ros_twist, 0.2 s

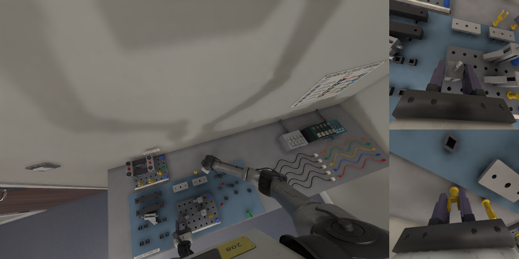R 338 -150 55, 0 0 -100, -62 78 0, 22. L 86 106 94, 82 -2 -57, -2 -100 1, 36. Base. Camera 218 -19 1011, 41 -13 -90, -30 -95 0

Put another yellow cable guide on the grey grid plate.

right_twist: {linear: {x: 0.000, y: 0.000, z: 0.000}, angular: {x: 0.00, y: 0.00, z: 0.00}}
right_gripper: {position: 0.000}
left_twist: {linear: {x: 0.000, y: 0.000, z: 0.000}, angular: {x: 0.00, y: 0.00, z: 0.00}}
left_gripper: {position: 0.040}
cmd_vel: {linear: {x: 0.000, y: 0.000}, angular: {z: 0.00}}
